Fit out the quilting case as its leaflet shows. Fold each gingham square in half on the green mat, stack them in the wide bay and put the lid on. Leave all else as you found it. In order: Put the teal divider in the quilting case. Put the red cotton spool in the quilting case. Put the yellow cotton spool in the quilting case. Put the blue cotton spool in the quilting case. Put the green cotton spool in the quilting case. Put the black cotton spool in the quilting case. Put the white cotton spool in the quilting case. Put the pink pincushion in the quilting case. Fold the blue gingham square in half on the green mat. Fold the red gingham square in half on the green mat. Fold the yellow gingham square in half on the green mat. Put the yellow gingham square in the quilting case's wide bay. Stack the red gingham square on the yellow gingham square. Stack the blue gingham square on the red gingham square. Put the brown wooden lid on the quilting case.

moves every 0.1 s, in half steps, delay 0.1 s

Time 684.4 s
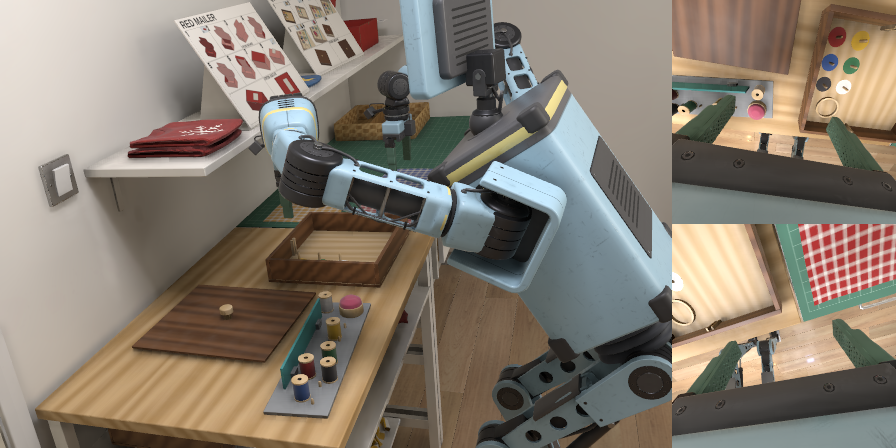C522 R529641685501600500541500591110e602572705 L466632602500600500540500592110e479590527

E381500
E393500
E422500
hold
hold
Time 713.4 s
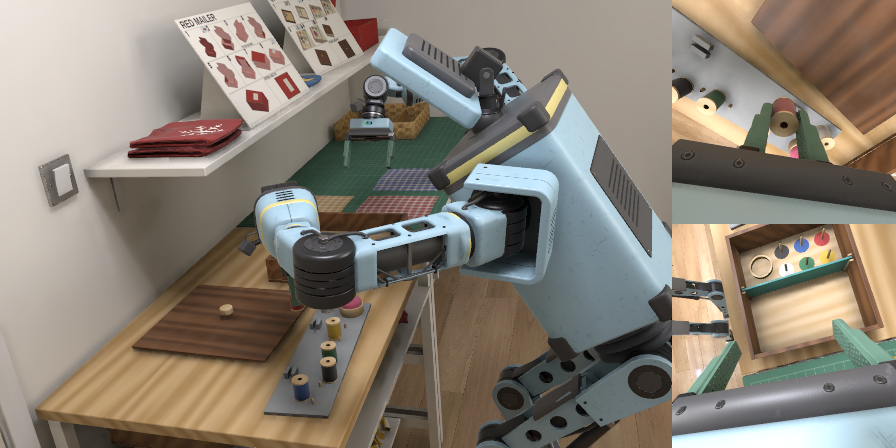C522 R507640686479583448407500537110e595588713 L460666559500600500481500598029e481615485

L490500599500492500500
L487500597500490502500
L487498597502490502500
L488498599502490500500e489494597
L488500599500490500500e496492600
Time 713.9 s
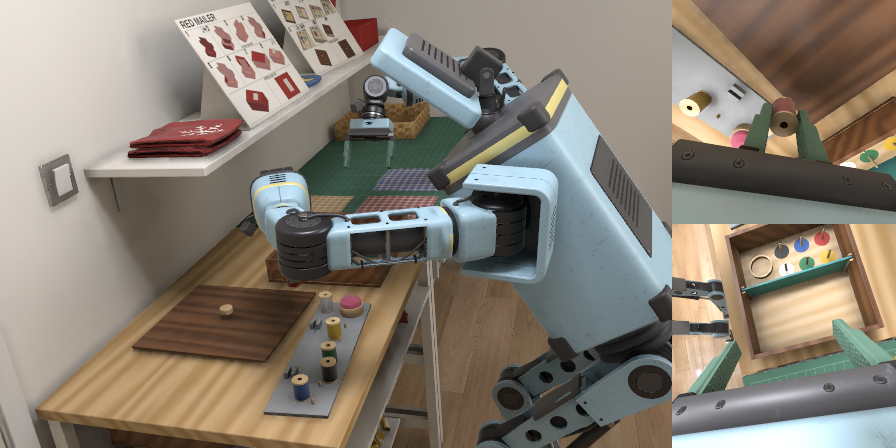C522 R507640686479583448407500537110e595588713 L457666586500600500472500596029e474615510

L487500597500490502500e502494601
L487498597500490502500
L487500597500492502500
L488502599502492502500
L489500595502490500500
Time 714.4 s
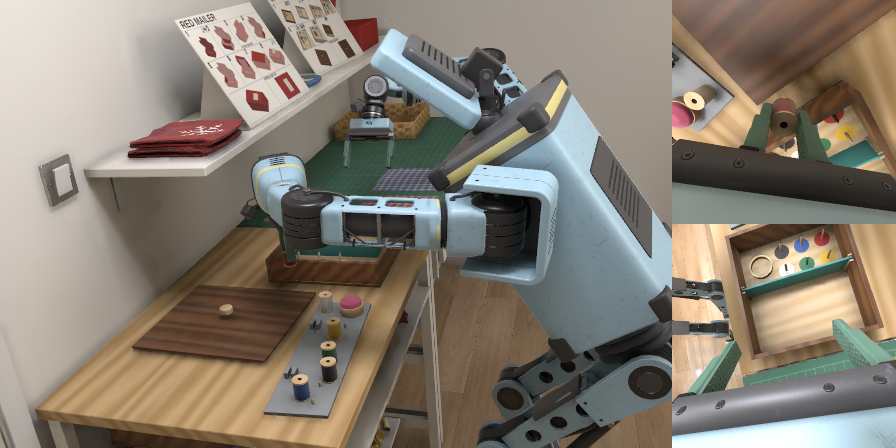C522 R507640686479583448407500537110e595588713 L454666613500600499463501593029e475614539

L488500591500490500500
L490500577500492502500
L491500558
L493510532500498502500
L498524511
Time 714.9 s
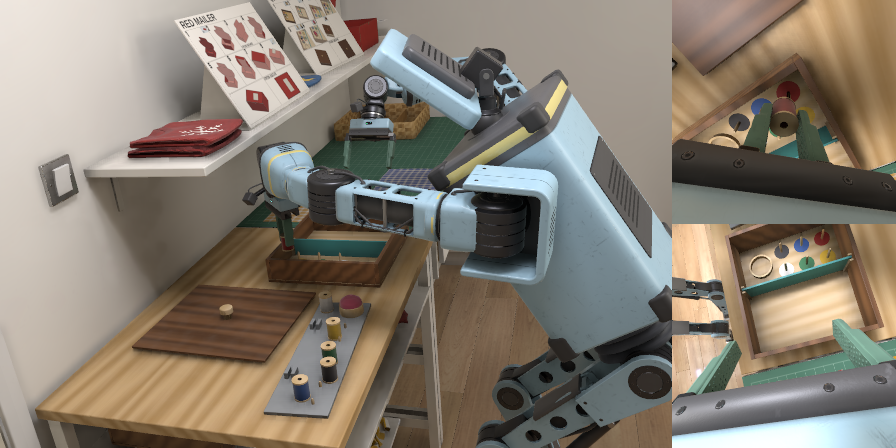C522 R507640686479583448407500537110e595588713 L451666635500600500456500590029e487615567

L498532500
L498532498
L500520500
L500508500
hold
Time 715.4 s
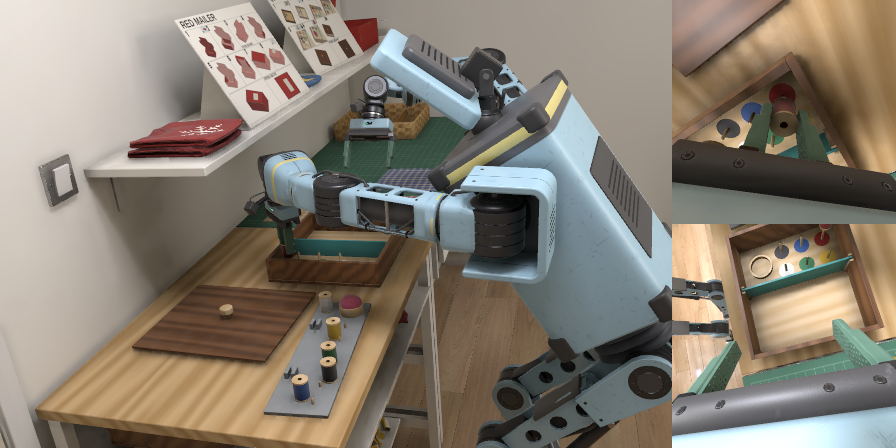C522 R507640686479583448407500537110e595589713 L451673636500600500456500590029e488618569

hold
L502500500
L502502498
L502504498
L502504498
